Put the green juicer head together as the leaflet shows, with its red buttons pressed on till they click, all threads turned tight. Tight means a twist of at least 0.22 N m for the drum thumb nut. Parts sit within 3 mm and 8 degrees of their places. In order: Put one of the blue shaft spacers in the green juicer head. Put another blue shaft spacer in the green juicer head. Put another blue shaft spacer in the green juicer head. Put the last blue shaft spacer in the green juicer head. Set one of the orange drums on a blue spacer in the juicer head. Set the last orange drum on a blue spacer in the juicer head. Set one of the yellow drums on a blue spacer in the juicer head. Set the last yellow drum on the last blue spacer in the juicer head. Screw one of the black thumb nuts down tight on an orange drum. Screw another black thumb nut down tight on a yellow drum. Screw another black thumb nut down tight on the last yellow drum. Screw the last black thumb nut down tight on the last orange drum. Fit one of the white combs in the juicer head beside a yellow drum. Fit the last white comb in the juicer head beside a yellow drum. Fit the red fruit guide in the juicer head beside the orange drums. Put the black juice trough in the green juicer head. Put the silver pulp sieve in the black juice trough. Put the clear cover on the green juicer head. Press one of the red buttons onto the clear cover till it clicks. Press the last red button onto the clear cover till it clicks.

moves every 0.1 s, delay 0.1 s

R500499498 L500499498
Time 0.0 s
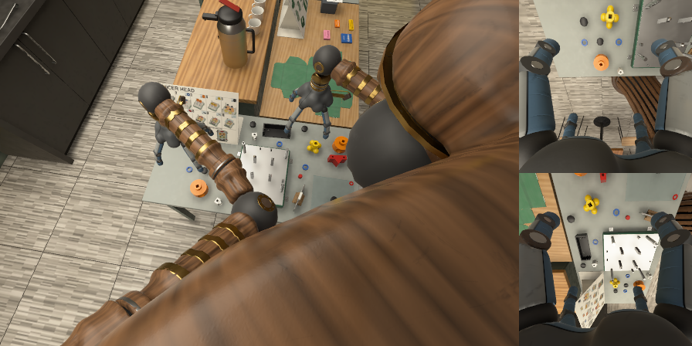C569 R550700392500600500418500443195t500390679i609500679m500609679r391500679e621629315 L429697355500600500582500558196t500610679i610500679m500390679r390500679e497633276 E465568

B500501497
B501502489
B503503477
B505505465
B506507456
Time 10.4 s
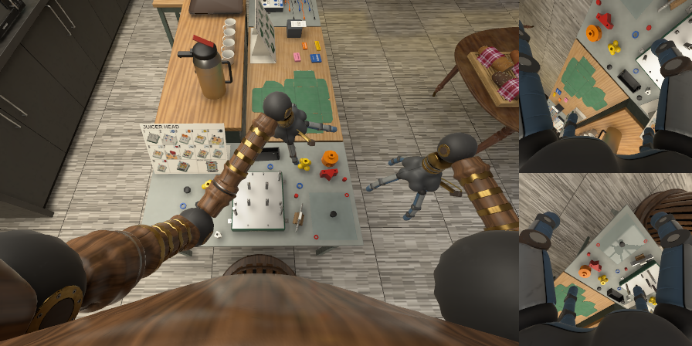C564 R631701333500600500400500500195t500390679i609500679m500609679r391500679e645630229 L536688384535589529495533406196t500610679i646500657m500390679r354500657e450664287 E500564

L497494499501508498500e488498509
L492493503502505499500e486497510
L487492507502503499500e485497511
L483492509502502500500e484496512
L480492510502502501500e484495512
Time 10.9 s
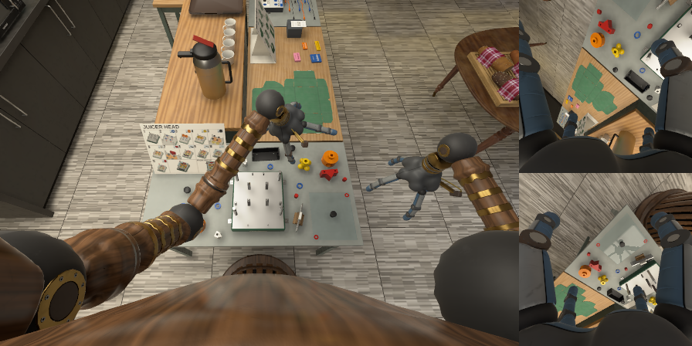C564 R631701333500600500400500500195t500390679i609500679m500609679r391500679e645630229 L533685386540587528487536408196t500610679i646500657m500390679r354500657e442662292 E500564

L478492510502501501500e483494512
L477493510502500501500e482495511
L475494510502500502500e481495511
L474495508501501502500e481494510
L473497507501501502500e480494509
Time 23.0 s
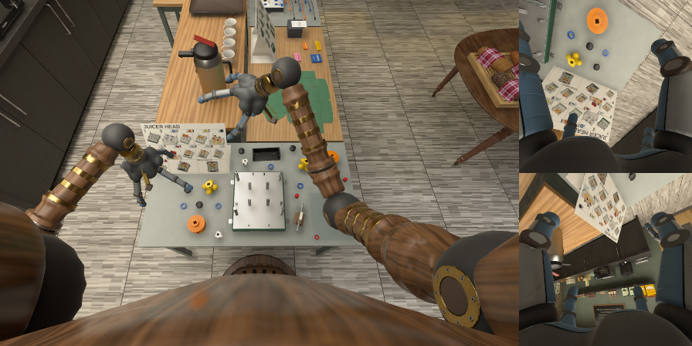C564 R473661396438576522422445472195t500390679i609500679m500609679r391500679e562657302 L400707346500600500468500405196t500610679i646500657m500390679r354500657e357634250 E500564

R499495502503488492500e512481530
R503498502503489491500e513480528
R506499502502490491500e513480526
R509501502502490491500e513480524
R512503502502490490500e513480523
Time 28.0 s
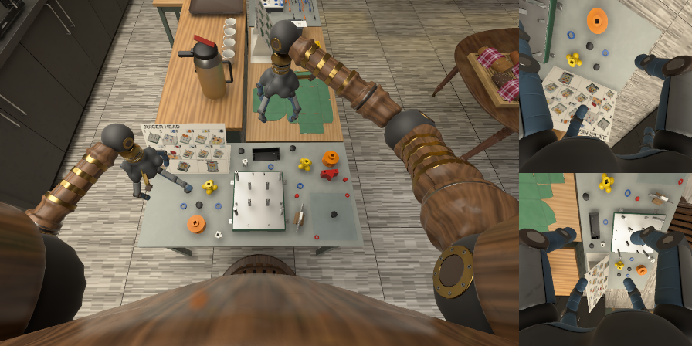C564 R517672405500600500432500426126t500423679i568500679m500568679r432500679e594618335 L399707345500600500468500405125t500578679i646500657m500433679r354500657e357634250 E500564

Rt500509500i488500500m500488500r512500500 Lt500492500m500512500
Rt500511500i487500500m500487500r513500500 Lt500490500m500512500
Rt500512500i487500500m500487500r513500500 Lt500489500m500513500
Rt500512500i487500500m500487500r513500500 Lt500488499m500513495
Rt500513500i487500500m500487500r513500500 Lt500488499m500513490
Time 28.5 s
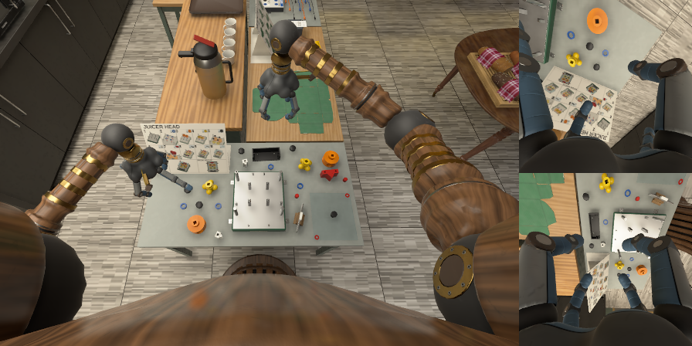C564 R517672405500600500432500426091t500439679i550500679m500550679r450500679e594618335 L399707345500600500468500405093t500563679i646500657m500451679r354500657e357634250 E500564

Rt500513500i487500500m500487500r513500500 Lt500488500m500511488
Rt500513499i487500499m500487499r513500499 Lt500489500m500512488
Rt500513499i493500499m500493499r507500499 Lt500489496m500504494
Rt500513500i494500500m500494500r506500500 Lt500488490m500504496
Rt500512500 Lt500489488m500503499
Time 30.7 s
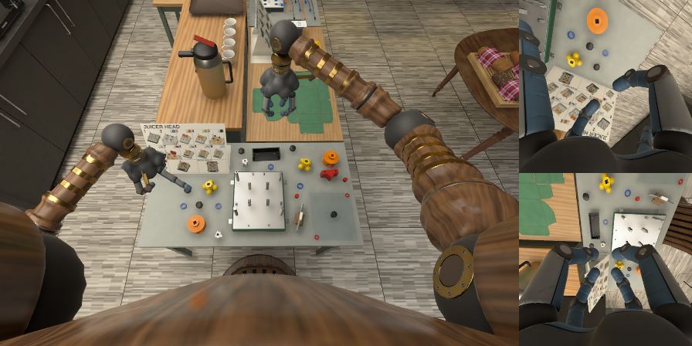C564 R517672405500600500432500426041t500469679i530500679m500530679r470500679e595618335 L400707345500600500468500405041t500531663i639500663m500470662r356500660e357634250 E500564

L502499498
Li507500494
hold
Li503500497
R501502498 L501502499i503500497
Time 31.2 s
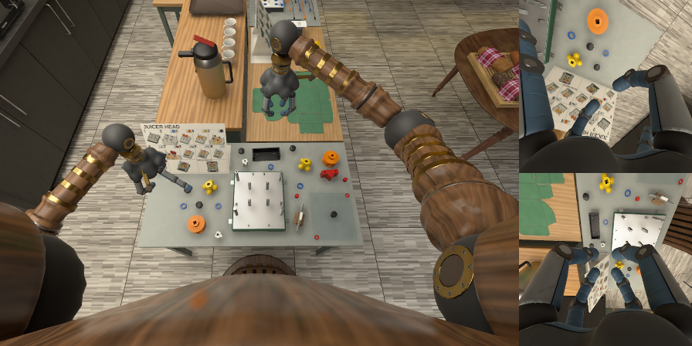C564 R517672405500600500432500426041t500469679i530500679m500530679r470500679e594618335 L400707345500600500468500405041t500531663i644500659m500470662r356500660e357634250 E500564

R501506499e497505502 L501506499e501508504
R502510499e498510503 L501510499i505500496e500513504
R502513499e498514502 L501513499e500516504
R501516499e498516502 L501516499e500518504
R501521498e497519502 L501520499i501500499e501521504
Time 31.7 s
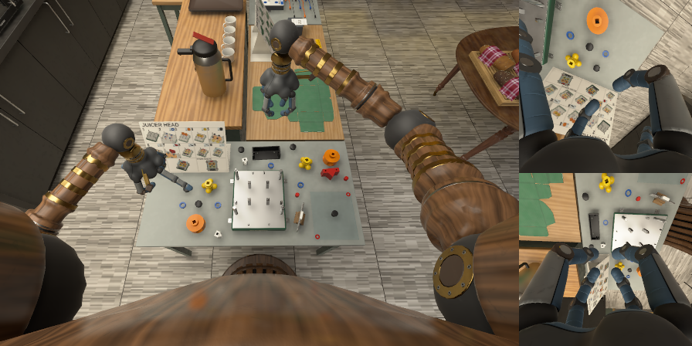C564 R517672405500600500432500426041t500469679i530500679m500530679r470500679e594618336 L400707345500600500468500405041t500531663i646500658m500470662r356500660e357634250 E500564

R501524498e497521501 L501523499e502522503
R501524498e497521500 L501523498e502521503
R502520498e497519501 L501520498e501520503
R502518499e498518502 L501518499e500520504
R502519499e498519502 L502519499e501521504
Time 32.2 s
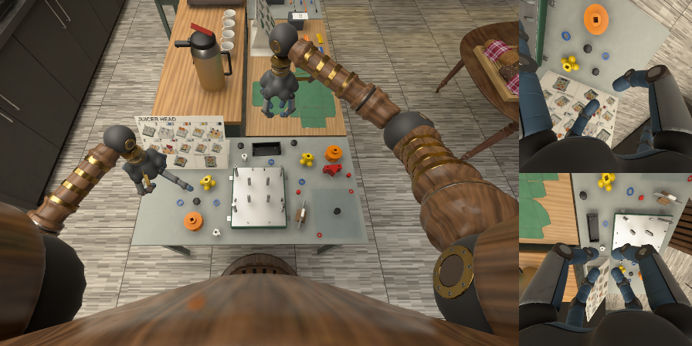C564 R517674405500600500432500426041t500469679i530500679m500530679r470500679e594620335 L400709345500600500468500405041t500531663i646500657m500470662r356500660e357636250 E500564

R501519499e497519502 L502518499e501521504
R501519499e497519502 L501519499e500520504
R501520498e498519502 L501520499e500520504
R501519498e498519502 L501519499e501521503
R502519499e497519501 L501519499e501521503
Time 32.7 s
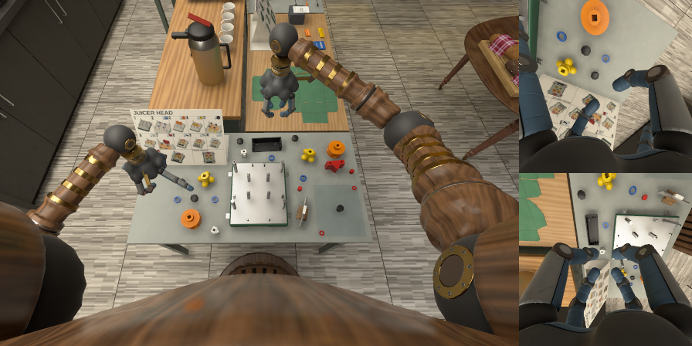C564 R517674405500600500432500426041t500469679i530500679m500530679r470500679e594619335 L400709346500600500468500405041t500531663i646500657m500470662r356500660e357636250 E500564

R502519499e497519501 L501519498e501520503
R501519498e498518502 L501518498e500520503
R501518499e498518502 L501517499e500520504
R501517499e498518502 L501517499e500520504
R501519499e497519502 L501519499e501520504
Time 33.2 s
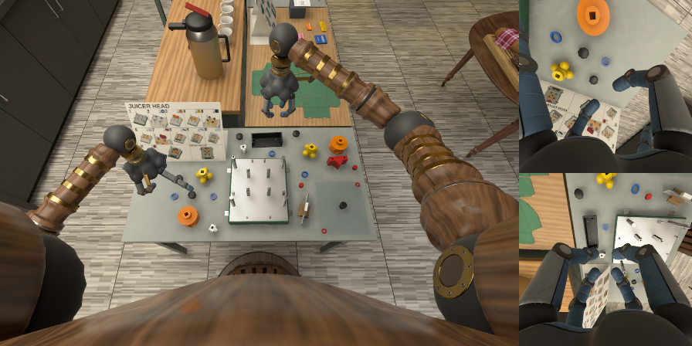C564 R517674405500600500432500426041t500469679i530500679m500530679r470500679e594619336 L400709346500600500468500405041t500531663i646500657m500470662r356500660e357636250 E500564

R501520498e497519501 L501519499e501520504
R501518498e498518501 L501518499e501520504
R502518499e498518502 L501519499e501520503
R502518499e498518502 L501519499e500520503
R501519499e498519502 L501518499e500520503
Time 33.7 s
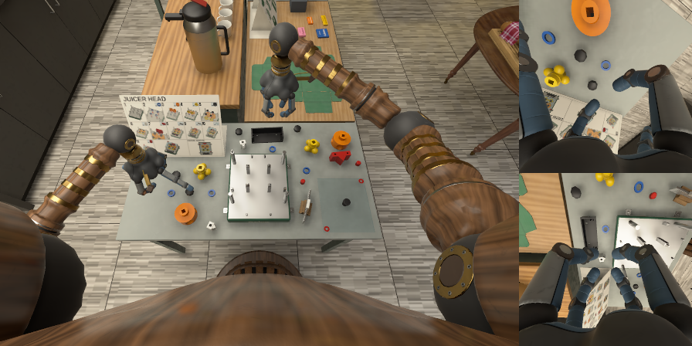C564 R517674405500600500432500426041t500469679i530500679m500530679r470500679e594619335 L400709346500600500468500405041t500531663i646500657m500470662r356500660e357636250 E500564

R501519499e497519502 L501518499e500520503
R501519498e497519501 L501519499e500520503
R501518498e498519501 L501518499e501520503
R501519499e498519502 L501518499e501520503
R501519499e498518502 L501518499e500520503
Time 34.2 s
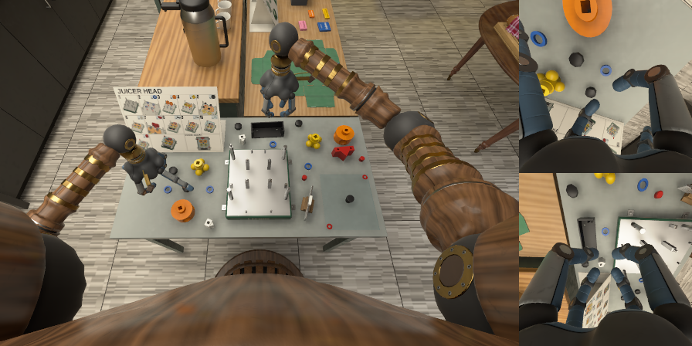C564 R517674405500600500432500426041t500469679i530500679m500530679r470500679e594620335 L400709346500600500468500405041t500531663i646500657m500470662r356500660e357636250 E500564

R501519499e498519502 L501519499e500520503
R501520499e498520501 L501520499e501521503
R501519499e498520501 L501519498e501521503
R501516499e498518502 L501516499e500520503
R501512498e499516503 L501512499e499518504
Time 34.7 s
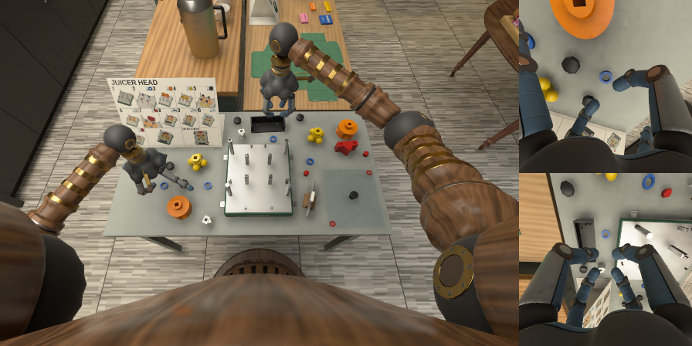C564 R517673405500600500432500426041t500469679i530500679m500530679r470500679e594619336 L400708346500600500468500405041t500531663i646500657m500470662r356500660e357636250 E500564

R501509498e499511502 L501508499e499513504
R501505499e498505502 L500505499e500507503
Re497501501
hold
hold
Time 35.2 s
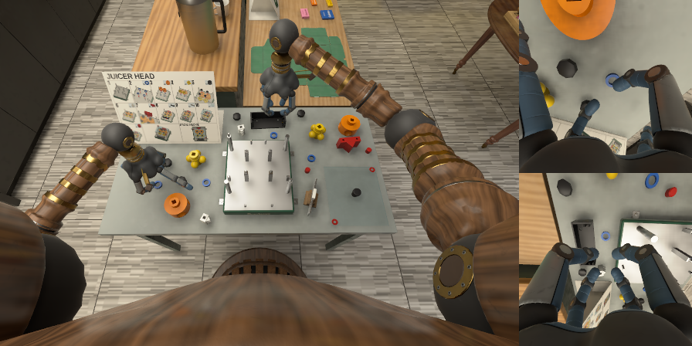C564 R517672405500600500432500426041t500469679i530500679m500530679r470500679e594618336 L400707346500600500468500405041t500531663i646500657m500470662r356500660e357634250 E500564

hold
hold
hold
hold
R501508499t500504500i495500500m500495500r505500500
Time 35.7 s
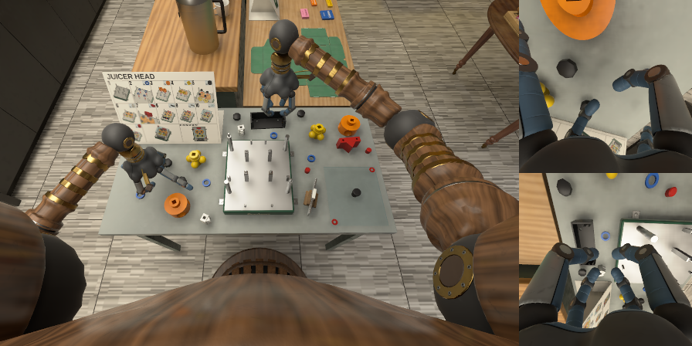C564 R517672405500600500432500426041t500469679i530500679m500530679r470500679e594618336 L400707346500600500468500405041t500531663i646500657m500470662r356500660e357634250 E500564

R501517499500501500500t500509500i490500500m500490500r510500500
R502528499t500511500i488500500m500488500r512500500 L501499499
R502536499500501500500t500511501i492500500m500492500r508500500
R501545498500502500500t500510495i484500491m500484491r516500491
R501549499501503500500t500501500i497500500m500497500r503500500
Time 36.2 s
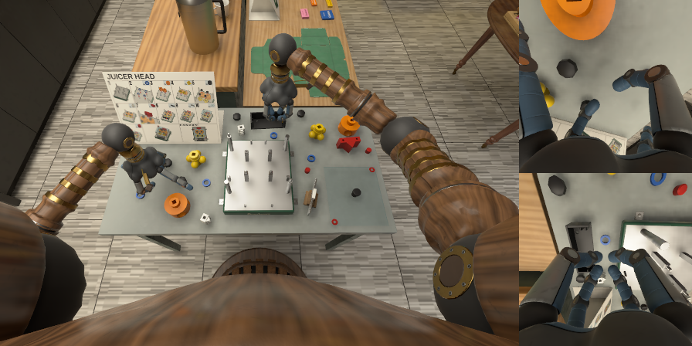C564 R517689405500600499431500428013t500484678i517500678m500517678r483500678e592624332 L400707346500600500468500405041t500531663i646500657m500470662r356500660e357634250 E500564

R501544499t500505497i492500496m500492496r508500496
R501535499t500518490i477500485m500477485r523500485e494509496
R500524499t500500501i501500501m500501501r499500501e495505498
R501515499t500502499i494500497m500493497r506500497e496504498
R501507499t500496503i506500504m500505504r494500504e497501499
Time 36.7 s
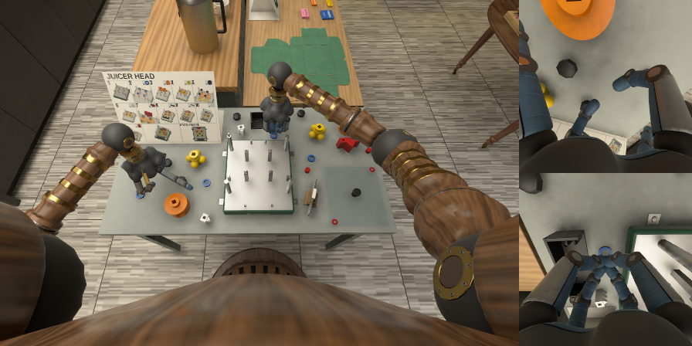C564 R517706405500600500430500429005t500487677i511500676m500512676r489500676e589629329 L400707346500600500468500405041t500531663i646500657m500470662r356500660e357634250 E500564

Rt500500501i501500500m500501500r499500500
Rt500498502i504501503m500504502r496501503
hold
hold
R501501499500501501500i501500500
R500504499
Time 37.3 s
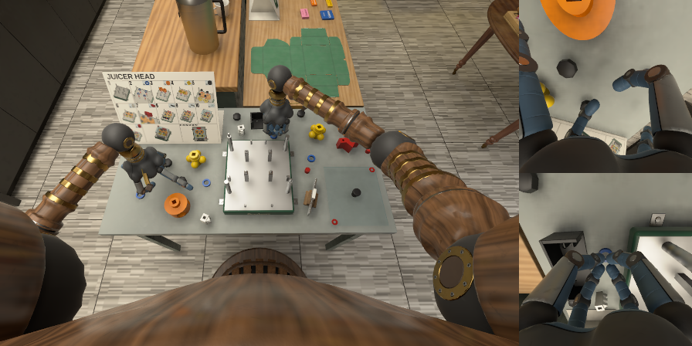C564 R517708405500600500429500429011t500485679i516500679m500515678r484500679e589630329 L400707346500600500468500405041t500531663i646500657m500470662r356500660e357634250 E500564

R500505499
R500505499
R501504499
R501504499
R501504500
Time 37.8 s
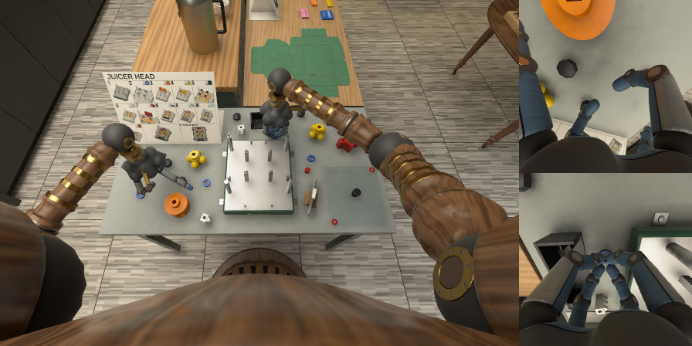C564 R517711405500600500429500430011t500485679i516500679m500515678r484500679e588631328 L400707346500600500468500405041t500531663i646500657m500470662r356500660e357634250 E500564

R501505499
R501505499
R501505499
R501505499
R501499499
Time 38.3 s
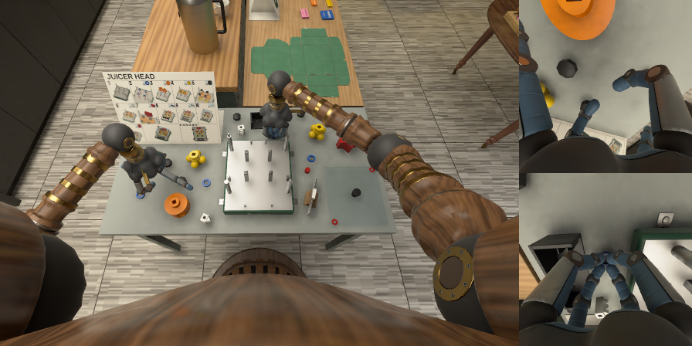C564 R517713405499600500429500430011t500484679i516500678m500515678r485500679e587632328 L400707346500600500468500405041t500531663i646500657m500470662r356500660e357634250 E500564

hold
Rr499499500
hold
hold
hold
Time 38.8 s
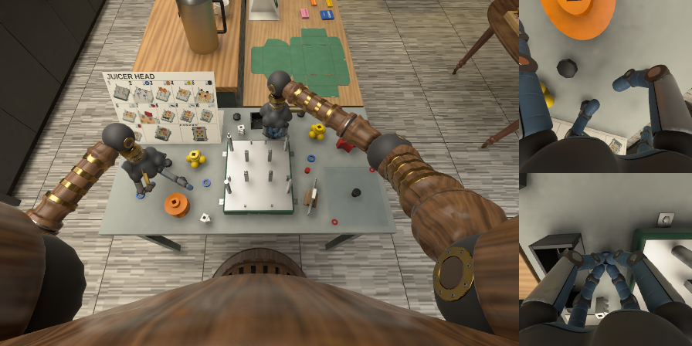C564 R517713405499600500429500430011t500484679i516500678m500515678r485500679e587631328 L400707346500600500468500405041t500531663i646500657m500470662r356500660e357634250 E500564

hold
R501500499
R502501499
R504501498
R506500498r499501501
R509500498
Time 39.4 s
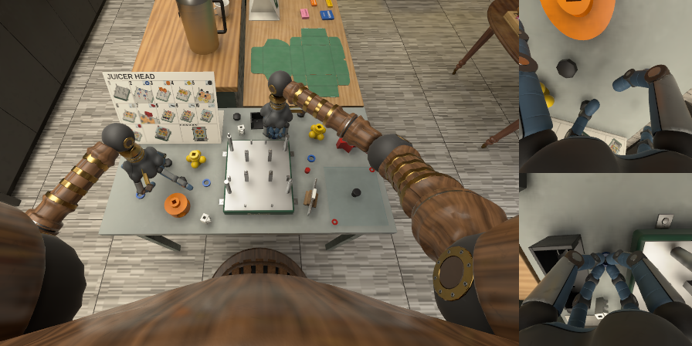C564 R518713405499600500429500430011t500484679i515500678m500515678r485500679e588632328 L400707346500600500468500405041t500531663i646500657m500470662r356500660e357634250 E500564

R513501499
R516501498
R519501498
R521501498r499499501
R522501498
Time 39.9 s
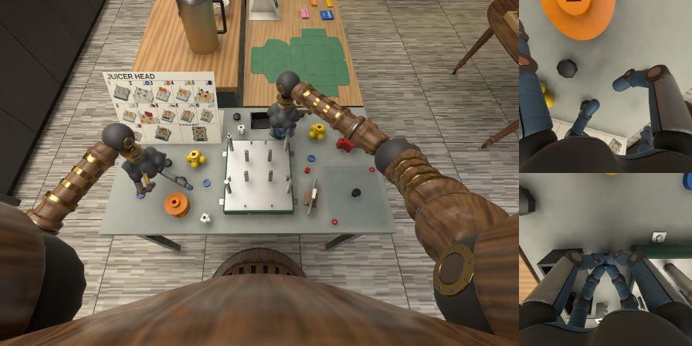C564 R526713405499600500429500430011t500484679i516500678m500515678r485501679e594633325 L400707346500600500468500405041t500531663i646500657m500470662r356500660e357634250 E500564

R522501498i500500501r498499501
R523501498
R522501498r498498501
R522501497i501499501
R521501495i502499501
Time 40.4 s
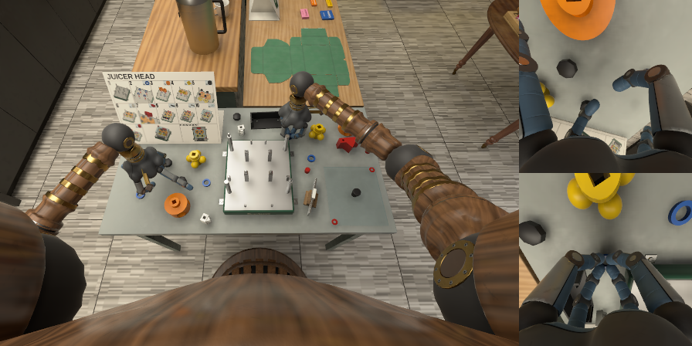C564 R539713404499600500429500430011t500484679i514500679m500515678r484500679e601634320 L400707346500600500468500405041t500531663i646500657m500470662r356500660e357634250 E500564

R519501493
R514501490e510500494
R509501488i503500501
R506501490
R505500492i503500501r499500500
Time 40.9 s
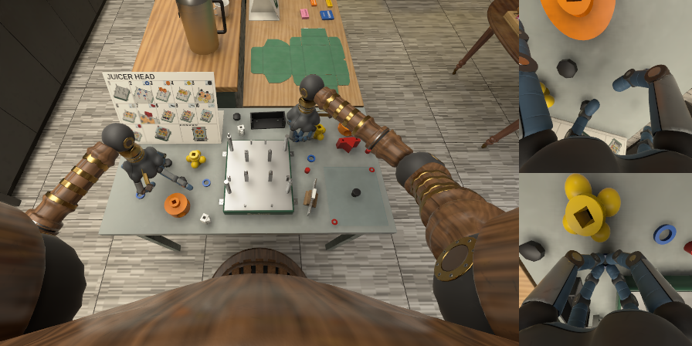C564 R544713400499600500429500430011t500484679i516500679m500515678r484499679e606635316 L399707346500600500468500405041t500531663i646500657m500470662r356500660e357634251 E500564

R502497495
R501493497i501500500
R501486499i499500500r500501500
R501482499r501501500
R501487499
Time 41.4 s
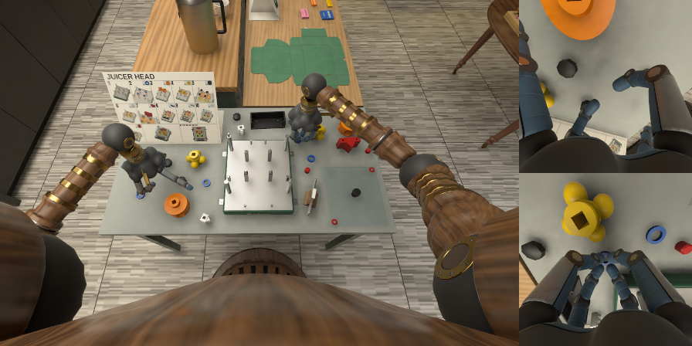C564 R545708399499600500429500430011t500484679i517500680m500515678r483500679e608634315 L399707346500600500468500405041t500531663i646500657m500470662r356500660e357634250 E500564

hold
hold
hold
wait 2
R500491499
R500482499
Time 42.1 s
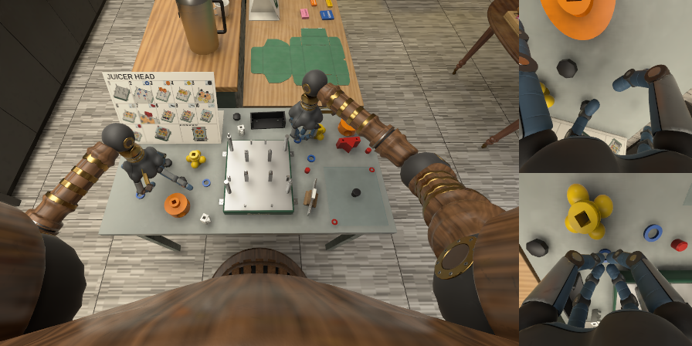C564 R545707399499600500429500430011t500484679i516500680m500515678r484500679e608634316 L399707346500600500468500405041t500531663i646500657m500470662r356500660e357634250 E500564

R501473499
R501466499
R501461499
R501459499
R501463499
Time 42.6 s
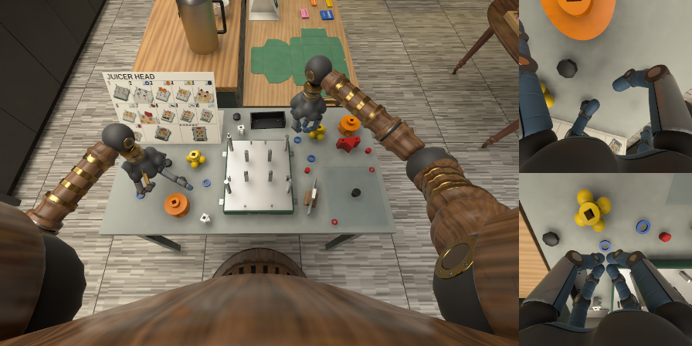C564 R545687399499600501429500430011t500484679i516500679m500515678r484500679e612629319 L399707346500600500468500405041t500531663i646500657m500470662r356500660e357634250 E500564

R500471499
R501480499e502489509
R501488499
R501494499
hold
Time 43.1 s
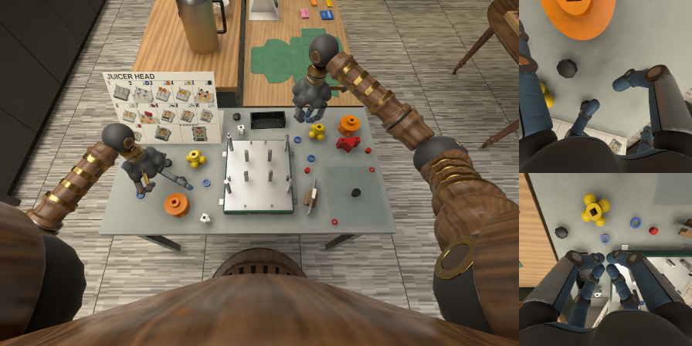C564 R545677399500600500429500430011t500484679i516500679m500515678r484500679e613624321 L399707346500600500468500405041t500531663i646500657m500470662r356500660e357634250 E500564

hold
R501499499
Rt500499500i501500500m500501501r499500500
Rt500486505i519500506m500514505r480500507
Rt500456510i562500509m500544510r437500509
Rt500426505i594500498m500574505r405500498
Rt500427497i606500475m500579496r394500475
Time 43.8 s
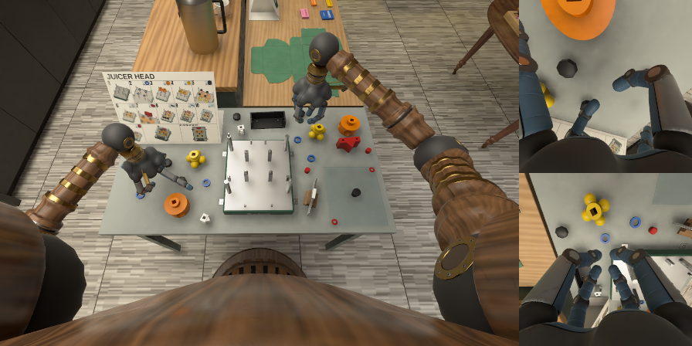C564 R545677399499600500429500430090t500443689i568500689m500553688r432500689e613624321 L399707346500600500468500405041t500531663i646500657m500470662r356500660e357634250 E500564

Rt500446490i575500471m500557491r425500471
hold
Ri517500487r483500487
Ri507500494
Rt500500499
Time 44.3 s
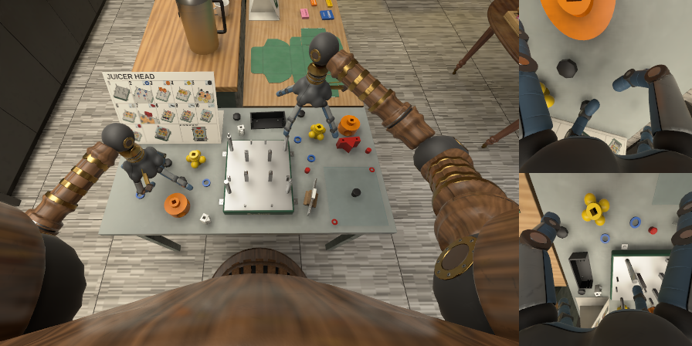C564 R545677399499600500429500430195t500390679i643500660m500609680r356500660e613624321 L399707346500600500468500405041t500531663i646500657m500470662r356500660e357634250 E500564

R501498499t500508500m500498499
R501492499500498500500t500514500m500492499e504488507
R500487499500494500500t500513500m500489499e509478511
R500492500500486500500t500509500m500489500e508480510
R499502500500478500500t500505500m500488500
